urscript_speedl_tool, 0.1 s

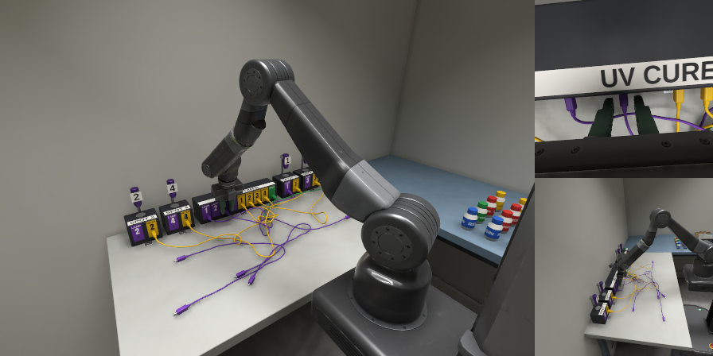R -167 534 909, -11 98 17, 85 0 53, 27. Base. Camera 585, -1 40 91, 100 2 0

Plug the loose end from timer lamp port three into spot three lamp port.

speedl(in_tool([-0.035, 0.050, -0.154, -0.05, 0.00, 0.21]), a=5)
rq_move(193)
set_base([0.000, 0.000, 0.00])
